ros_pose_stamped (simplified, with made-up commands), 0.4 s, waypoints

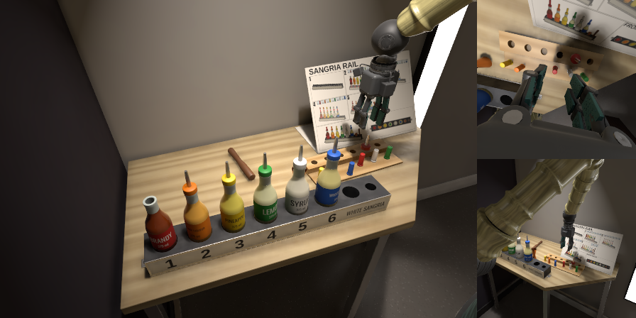R 629 -436 175, 0 2 -100, -33 -94 -2, 46. Camera 208 276 623, 68 -40 -61, -55 -84 -6
pose: {position: {x: 0.6286, y: -0.4357, z: 0.1746}, orientation: {x: -0.986, y: 0.167, z: 0.000, w: 0.008}}
gripper: {position: 0.0457}

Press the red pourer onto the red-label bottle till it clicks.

pose: {position: {x: 0.6475, y: -0.4880, z: 0.1182}, orientation: {x: -0.985, y: 0.171, z: 0.000, w: 0.002}}
